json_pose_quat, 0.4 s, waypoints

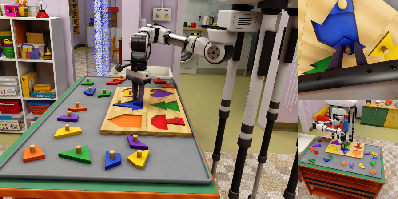R 596 154 44, 0 0 -100, 65 -76 0, 28. Base. Camera 566 1123 388, -2 -94 -34, -100 0 4
{"arm": {"position": [0.596, 0.154, 0.044], "rotation": [0.000, -0.939, -0.345, 0.001], "gripper": 0.028}, "base": [0.000, 0.000, 0.000]}

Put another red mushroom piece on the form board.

{"arm": {"position": [0.598, 0.148, 0.063]}}
